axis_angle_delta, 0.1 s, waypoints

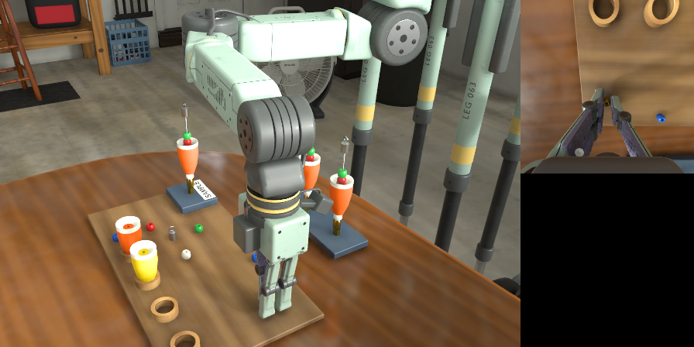R 700 245 791, 0 0 -100, -10 -99 0, 11. Base. Camera 1004 630 1258, -52 -70 -49, -80 59 1

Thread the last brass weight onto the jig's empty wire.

position: -0.1 -0.2 1.0; rotation: 0.29 -0.84 -0.46 0.4; gripper: 0.9
base: -0.1 0.0 0.0
